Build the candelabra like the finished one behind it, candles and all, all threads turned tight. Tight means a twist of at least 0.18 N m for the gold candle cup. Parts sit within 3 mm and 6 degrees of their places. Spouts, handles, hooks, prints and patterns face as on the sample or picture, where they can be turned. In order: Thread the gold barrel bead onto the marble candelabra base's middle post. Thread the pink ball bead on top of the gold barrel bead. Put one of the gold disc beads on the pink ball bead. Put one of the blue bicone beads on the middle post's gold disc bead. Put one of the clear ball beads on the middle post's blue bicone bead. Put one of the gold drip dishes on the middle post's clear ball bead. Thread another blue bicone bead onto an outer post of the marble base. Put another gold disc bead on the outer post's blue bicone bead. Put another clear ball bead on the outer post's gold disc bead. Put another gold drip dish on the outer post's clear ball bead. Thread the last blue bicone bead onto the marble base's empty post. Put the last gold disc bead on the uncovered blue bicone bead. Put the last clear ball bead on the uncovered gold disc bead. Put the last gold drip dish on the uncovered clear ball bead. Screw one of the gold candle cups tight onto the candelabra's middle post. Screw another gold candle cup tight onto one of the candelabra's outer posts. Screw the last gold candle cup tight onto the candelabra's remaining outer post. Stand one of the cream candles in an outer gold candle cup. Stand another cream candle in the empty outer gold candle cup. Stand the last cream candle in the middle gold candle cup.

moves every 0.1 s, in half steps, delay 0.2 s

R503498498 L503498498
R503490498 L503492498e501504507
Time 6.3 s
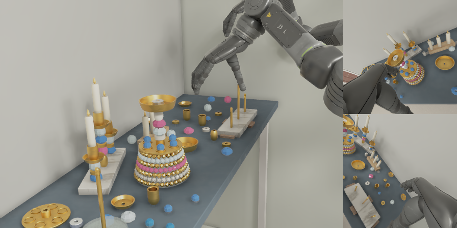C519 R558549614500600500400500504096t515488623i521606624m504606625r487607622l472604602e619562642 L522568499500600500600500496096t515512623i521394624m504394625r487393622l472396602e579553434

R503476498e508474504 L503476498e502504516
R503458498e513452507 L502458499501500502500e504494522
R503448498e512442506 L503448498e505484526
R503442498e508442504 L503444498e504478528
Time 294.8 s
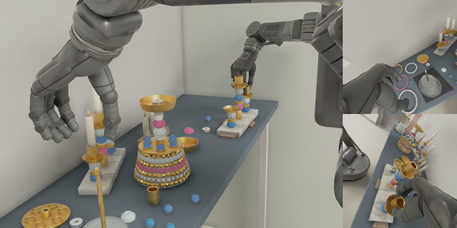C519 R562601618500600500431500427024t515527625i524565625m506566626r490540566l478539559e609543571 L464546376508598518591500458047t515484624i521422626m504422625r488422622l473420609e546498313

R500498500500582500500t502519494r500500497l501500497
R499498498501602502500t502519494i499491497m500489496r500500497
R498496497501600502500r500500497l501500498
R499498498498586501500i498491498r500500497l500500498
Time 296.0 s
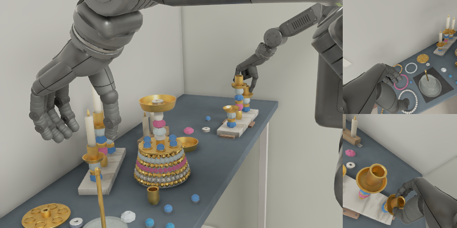C519 R562602618500600500417500556022t515529624i524565625m507566625r490541557l478540552e637515566 L464546376508598518591500458047t515484624i521422626m504422625r488422622l473420609e546498313

R496498501500554500500e506526501
R496498501500556500500
R496498501500558500500t503519494r499502499
R497498502500578500500
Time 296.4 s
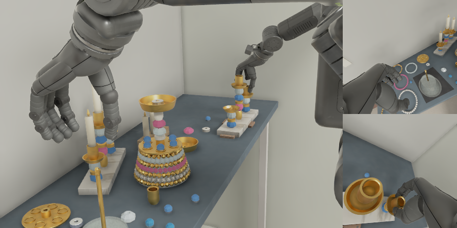C519 R562602618500600500442500581022t515529624i524565625m507566625r490542556l478541551e638516566 L464546376508598518591500458047t515484624i521422626m504422625r488422622l473420609e546498313

R497498502500604500500
R497498502500618500500
R497498502500624500500e424606513
R497498502499624498500
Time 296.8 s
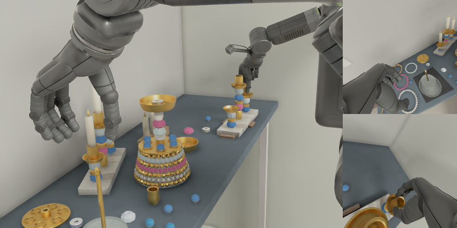C519 R562602618499600500499500600022t516529624i524565625m507565625r489543556l478541551e634525568 L464546376508598518591500458047t515484624i521422626m504422625r488422622l473420609e546498313

R497498502500620497500
R498498501499584498500
R499498498499538498500
R502498499499510498500t506520494
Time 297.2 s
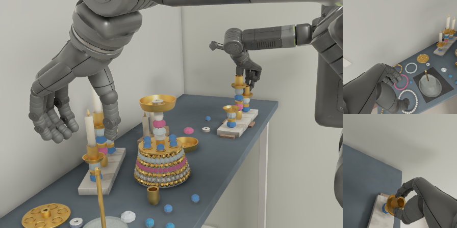C519 R561602618499600501574500567021t513529624i524564625m507566625r489543556l478541551e617546570 L464546376508598518591500458047t515484624i521422626m504422625r488422622l473420609e546498313

hold
Rt506517495i499494498m499491497
R499498498499498498500t502507498i499497499m499496499
R497498500500496500500t499500500i500501500m500501500
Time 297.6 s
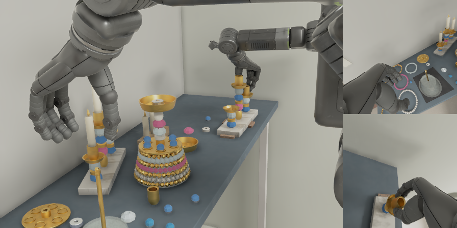C519 R561602618500600500579500561022t513528624i524564625m507566625r489543556l478541551e612548570 L464546376508598518591500458047t515484624i521422626m504422625r488422622l473420609e546498313

R497498500500496500500t499499500
R500498500500494500500t500498500i500501500m501501500
R502498499500476500500t501498500i500502500m500502500
R502498499500456500500t501495500i500505500m500504500
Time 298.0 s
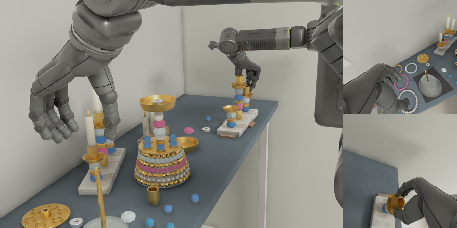C519 R561602618500600500578500563025t512527624i524566625m507568625r489543556l478541551e613548570 L464546376508598518591500458047t515484624i521422626m504422625r488422622l473420609e546498313

R502498499500440500500t501496500i500505500m500504500r500499502l501498503
R502500499500434500500t501497500m500503500r500498506l501498506
R502500499500432500500t501499500r500499504
R499498498498434501500t501500500i500501500r500499506l500500502
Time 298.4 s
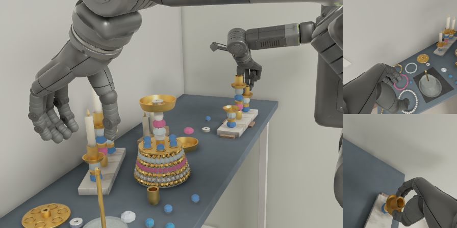C519 R562602618500600501553499585034t513522624i524571625m507572625r490542557l478540553e620544570 L464546376508598518591500458047t515484624i521422626m504422625r488422622l473420609e546498313

R499498498498454501500l500500502
Rr500498503
R497500500500496500500r500500502
Rr500500502l501500502
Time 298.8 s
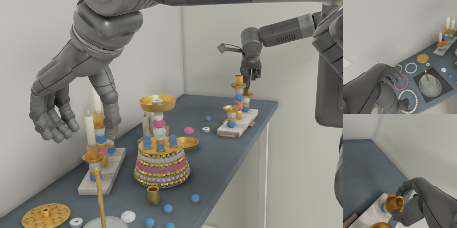C519 R562602618500600500517500599035t514522624i524572625m507572625r490541564l478539557e630533569 L464546376508598518591500458047t515484624i521422626m504422625r488422622l473420609e546498313

Rt501501500i500499500m499498500
R497498502500504500500t501507500i500494500m499492500
R498498504500506500500t500505500i500495500m500495500
R495500504500506500500t501509498i499496499m500496498r500500499l500500499
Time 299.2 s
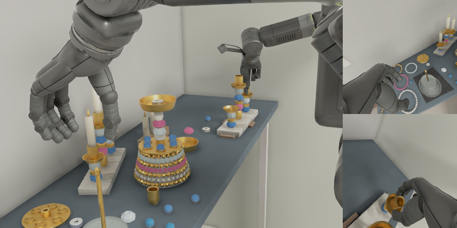C519 R562602618500600500516500599034t515522624i524571625m506571625r490541566l479539559e631532569 L464546376508598518591500458047t515484624i521422626m504422625r488422622l473420609e546498313

R495500504500506500500t500499500i500498500m500497500r500499500l500499500
R497500502500506500500i500497500m500496500
R497498502500506500500m500501501l500500501
Ri500496500
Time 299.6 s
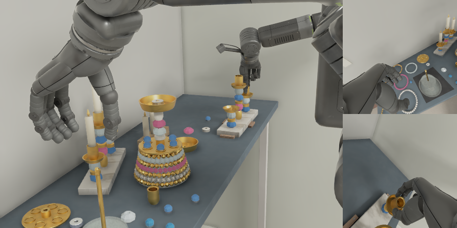C519 R561602618500600500521500598026t515525624i524566625m506566625r490540566l478539559e629534569 L464546376508598518591500458047t515484624i521422626m504422625r488422622l473420609e546498313

R497500500500506500500t501510498i499497499m500495498r500501499l501501499
R500500500500512500500t502521495i498493498m500488496r500500497l501500497
R497500500500520500500t502521494i498492497l501500497
R498498501500524500500t503521494i499491497r500500497l501500497
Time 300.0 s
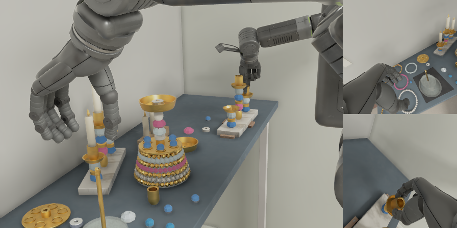C519 R561602618499600500525500597023t514526624i524564625m506565625r490540566l479539559e629535569 L464546376508598518591500458047t515484624i521422626m504422625r488422622l473420609e546498313

R498500501499524498500t504523493i499490497m499488495r500500497l501501497
R498500501500524497500t505526491i499489496m499486494r500500497
R498498501502526499500t506529489i498488496m499485493r500500497l500500498e481514502
R500498500500526500500r500501497l500500498
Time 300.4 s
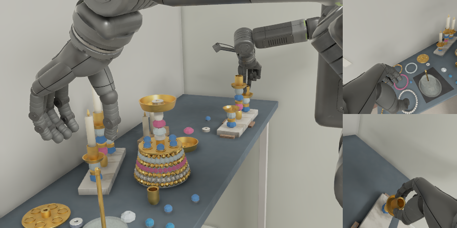C519 R561602618500600500540500592021t512527624i524562624m507564625r490540562l479540555e625539569 L464546376508598518591500458047t515484624i521422626m504422625r488422622l473420609e546498313

R500498500500524500500t508528489m499484493l500500498
R500500500500524500500t509528490r500501498l500501498
R500498500500526500500
R500498500500526500500
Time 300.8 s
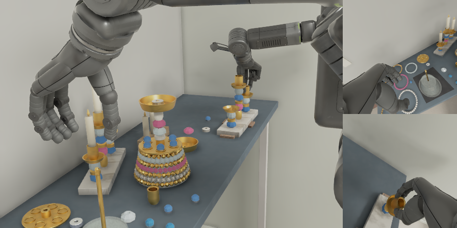C519 R561602618500600500556500583020t511528624i524562624m507565625r490541558l479540553e621542570 L464546376508598518591500458047t515484624i521422626m504422625r488422622l473420609e546499313

R498500501500524500500r500501499l500501499
R497498500500520500500
R499498498500514500500t510529489
R500500500500510500500r499501499
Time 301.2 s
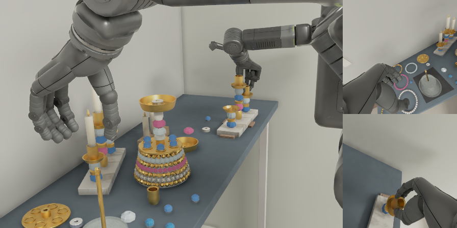C519 R561602618500600500569500572021t511528624i524562624m507565625r490541557l478541551e617546570 L464546376508598518591500458047t515484624i521422626m504422625r488422622l473420609e546499313

R500498500500508500500
R499498498499508498500t512529489r500501499
R497498500499510498500
hold
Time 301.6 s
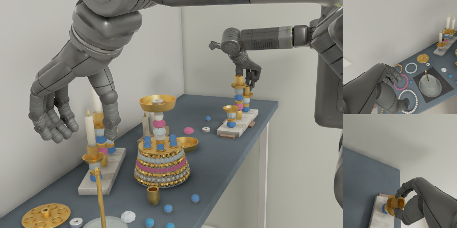C519 R561602618500600500574500568020t511528624i524562624m507565625r490542556l478541551e615547570 L464546376508598518591500458047t515484624i521422626m504422625r488422622l473420609e546499313

hold
hold
R498498501501500502500t507518495i498493498m499490496
R498498501501498502500t501503500i500499500m500498500
R498498501500496500500t500499500i500501500m500501500
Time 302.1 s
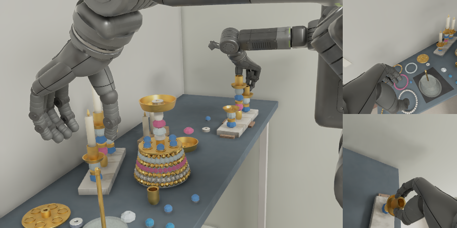C519 R561602618500600500576500565021t512528624i524562625m507565625r490543556l478541551e613548570 L464546376508598518591500458047t515484624i521422626m504422625r488422622l473420609e546499313

R498500501500492500500t501499500i500501500m500501500
R499500498500472500500t501499500i500502500m500502500
R499500498500452500500t501498500i500503500m500502500
R502500499499438498500t502495500i500507500m500506499r500499502l500499501
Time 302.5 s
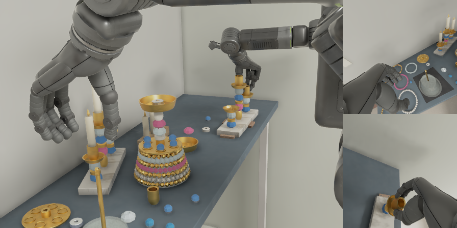C519 R561602619500600500573500568025t511525624i524563625m507567626r490543556l478541551e615547570 L464546376508598518591500458047t515484624i521422626m504422625r488422622l473420609e546499313

R502500499499434498500t502496500m500505499r500499504l500499503
R500498497500432500500t502498500r500497505l501497504
R499498498500436500500t502500500i499502500m499500500r500499506l501499505
R499498498498460501500
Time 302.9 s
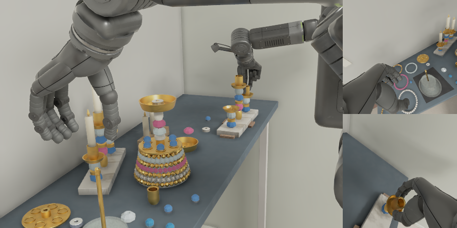C519 R561602618501600500541500591034t513522624i524570625m507572625r490542558l478541552e625540570 L464546376508598518591500458047t515484624i521422626m504422625r488422622l473420609e546499313

Rr500501503l500500503
R498500501500498500500r500500502
R498500501r500500502l500500502
hold
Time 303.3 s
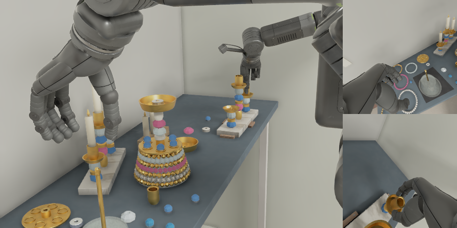C519 R562602618500600500512500599035t515521624i523572625m506572625r490541564l479539557e631532569 L464546376508598518591500458047t515484624i521422626m504422625r488422622l473420609e546499313

Rt500502500i500499500m500498500
R498498501500502500500t500508500i500493500m500492500
R498498501500504500500t500505500i500495500m500495500
R498500501500506500500t501508499m500497499r500500499
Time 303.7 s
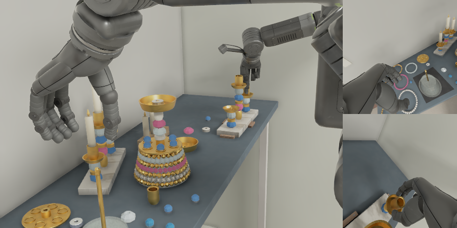C519 R562602618500600500512500599033t515523624i523571625m506571625r490541566l478539559e631532569 L464546376508598518591500458047t515484624i521422626m504422625r488422622l473420609e546499313

R498500501500506500500t502518495i499494498m500494497r500500497l501500498
R497500502500506500500t503529489i498488496m500488495
R497498502500506500500t503529489i498487496m500488495r500500497l501501497
R498498504501506502500t504530488i499486496m499486495r500500497
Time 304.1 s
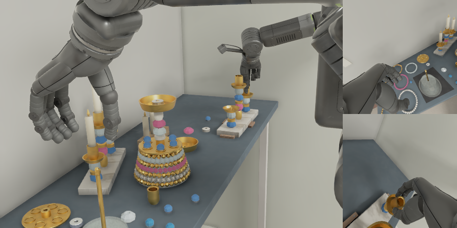C519 R562602618500600500515500599022t515528624i523566625m506566624r490541564l479539558e630533569 L464546376508598518591500458047t515484624i521422626m504422625r488422622l473420609e546499313

R498498504501508502500l500500498
R500498503500514500500r500500497l500500498
R500498503500520500500l500500498
R498498504500524500500i497487496r500501497l500501498
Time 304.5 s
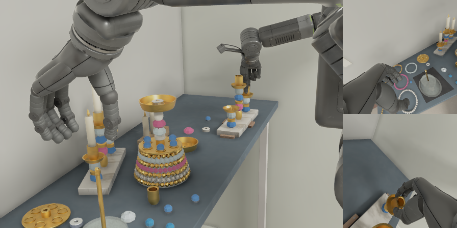C519 R562602618500600500521500598021t514529624i524564625m505565624r490541561l479540555e630534569 L464546376508598518591500458047t515484624i521422626m504422625r488422622l473420609e546499313

R500498503502526499500
R500498503502526499500t508530488r499501498l500501498
R500498503500524500500
R501498502499518498500
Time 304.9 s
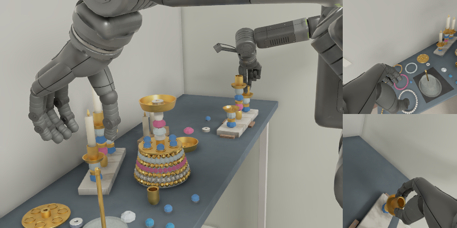C519 R561602618500600500536500593020t511529623i524564625m505565625r490541558l479541553e627538569 L464546376508598518591500458047t515484624i521422626m504422625r488422622l473420609e546499313

R501498502499514498500t512530488m500486494r500501499l500501499
R501498502500510500500
R501498502500510500500
R501498502500510500500
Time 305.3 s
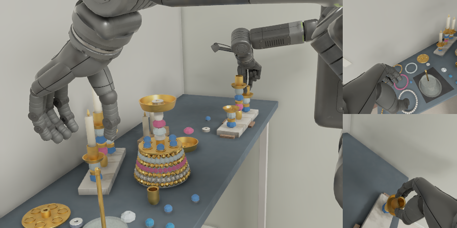C519 R561602618500600500547500588020t510529623i524563625m506565625r490542556l478542551e623541570 L464546376508598518591500458047t515484624i521422626m504422625r488422622l473420609e546499313

R501498502500510500500t513531488
R501498502500510500500
R501498502500510500500
R501498502500510500500t514531487m499485493r500501500e491500502
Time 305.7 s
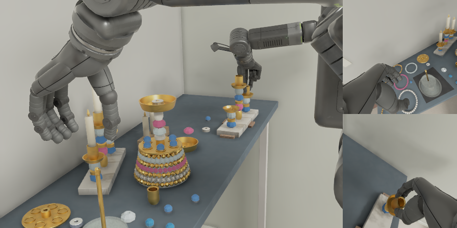C519 R561602618500600500552500586020t510529624i524563625m506565625r490542556l478542551e622542570 L464546376508598518591500458047t515484624i521422626m504422625r488422622l473420609e546499313

R500500500500498500500
hold
hold
Rt514531487m500486494
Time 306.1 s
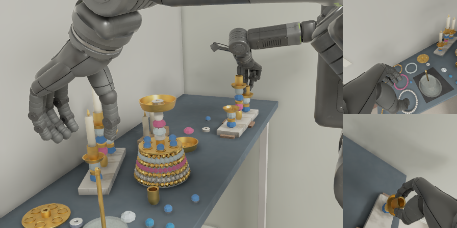C519 R561602618500600500553500585020t512529624i524564625m505565624r490543556l478542551e621542570 L464546376508598518591500458047t515484624i521422626m504422625r488422622l473420609e546498313

R498498501
Rt511524492i498490497m500489496
Rt503508498i499497499m500496499
Rt499500500i500501500m499500500
R498500501500500500500t500499500i500501500m499501500
R500496500t501499500i500502500m500501500
R500476500t502499500i500503500m500502500
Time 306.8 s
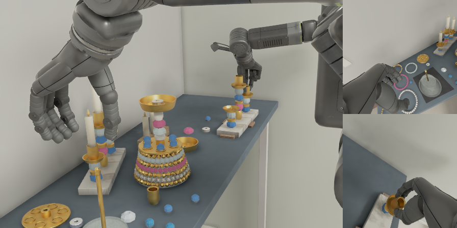C519 R561602618500600500552500585023t511527624i524564625m506566625r490543556l478542551e622542570 L464546376508598518591500458047t515484624i521422626m504422625r488422622l473420609e546498313

R498450501500502500500t502494500i500506500m500505500r500499501l500499501
R496426501500496500500t503488500i500511500m500511500r500500503l500500503
R490414497500488500500t503486500i500513500m501513500r500498506l500499504
R474408482500478500500t502491500m501508500r500499503l501498506
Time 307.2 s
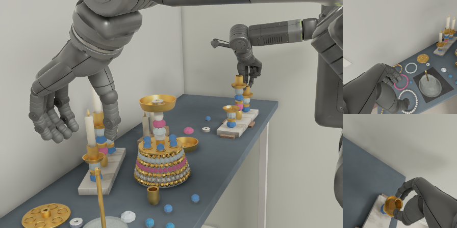C519 R561597618499600500553500585029t512524624i524568625m505569625r490543556l478542551e622540570 L464546376508598518591500458047t515484624i521422626m504422625r488422622l473420609e546498313

R453412463499472498500t501497500m501504500r500497504
R436428441499466498500r500499505l500500502
R426448428500464500500l500500502
R425466419500462500500r500500502
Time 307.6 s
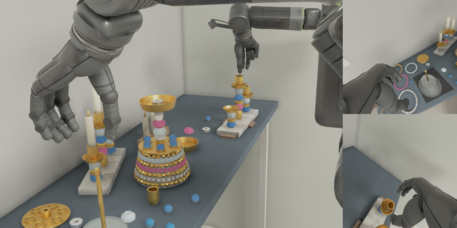C519 R557579615500600500540500592054t514512624i524581625m506581625r490541561l478540557e622536571 L464546376508598518591500458047t515484624i521422626m504422625r488422622l473420609e546498313

R424478415500462500500r500500501
R429490411499462498500l501499501
R432496409500460500500
R433500407498462501500
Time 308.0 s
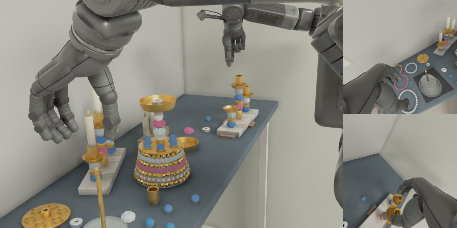C519 R542570598500600500515500599054t515512624i524581625m507581625r490540566l478540559e615540571 L464546376508598518591500458047t515484624i521422626m504422625r488422622l473420609e546498313

R435502406498462501500
R436502408499462498500
R436500408500462500500e441508495
R433500407498462501500e438498495
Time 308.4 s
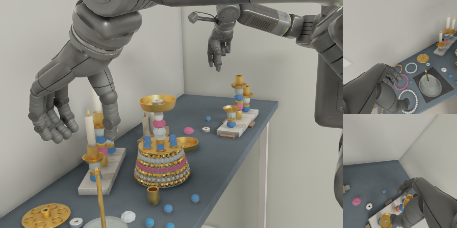C519 R528570579500600500487500599054t515512624i524581625m507581625r490540566l479539560e604546571 L464546376508598518591500458047t515484624i521422626m504422625r488422622l473420609e546498313

R433498410498462501500e437492493
R432494409497462500500e433490491
R433490410499462498500e425494485
R430488410500464500500e423490482
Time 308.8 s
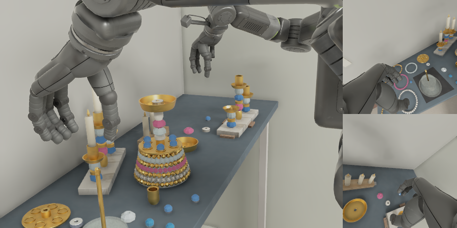C519 R514570559500600500461500592054t515512624i524581625m507581625r490540566l479539560e591547569 L464546376508598518591500458047t515484624i521422626m504422625r488422622l473420609e546499313

R433486410498464501500e426482479
R437482409498466501500e428484475
R442482408498468501500e427496468
R444484404500468500500e425498462
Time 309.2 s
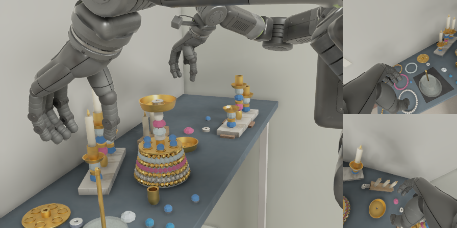C519 R500568540500600500438500578054t515512624i524581625m507581625r490540566l479539560e576544566 L463546376508598518591500458047t515484624i521422626m504422625r488422622l473420609e546498313

R448484401500470500500e427496458
R454484399498472501500e430480458
R462486398498474501500e435470459
R469490395498476501500e438478452
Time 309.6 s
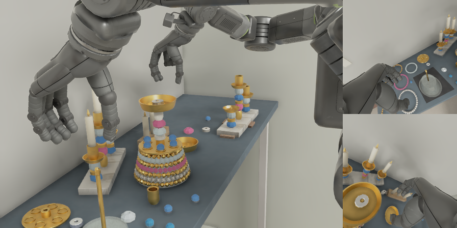C519 R488565520501600500422500562054t515512624i524581625m507581625r490540566l479539560e560543558 L463546376508598518591500458047t515484624i521422626m504422625r488422622l473420609e546498313

R474496391498476501500e439490444
R477514392500478500500
R480532396500480500500
R485556408498482501500
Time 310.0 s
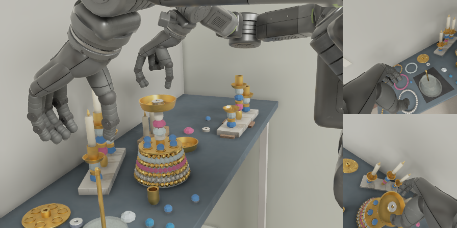C519 R481563498500600500412501547054t515512624i524581625m507581625r490540566l479539560e546539548 L463546376508598518591500458047t515484624i521422626m504422625r488422622l473420609e546498313

R489576420498482501500
R492590438498486501500
R494598454500488500500e498544471
R497606467500490500500e506546478
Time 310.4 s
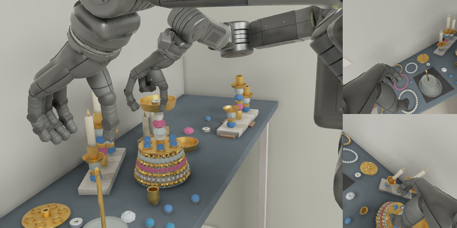C519 R477574478501600500406501534054t515512624i524581625m507581625r490540566l479539560e539544537 L463546376508598518591500458047t515484624i521422626m504422625r488422622l473420609e546498313

R498606474498492501500e509548483
R499606483498494501500e513550485
R498598491e515546486
R499578496501496502500
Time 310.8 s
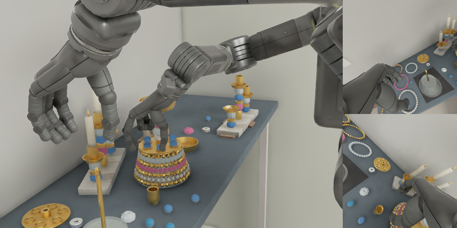C519 R476595469501600500404501527054t515512624i524581625m507581625r490540566l479539560e539554531 L463546376508598518591500458047t515484624i521422626m504422625r488422622l473420609e546498313

R502556499
R501528502498498501500
R501510502
hold
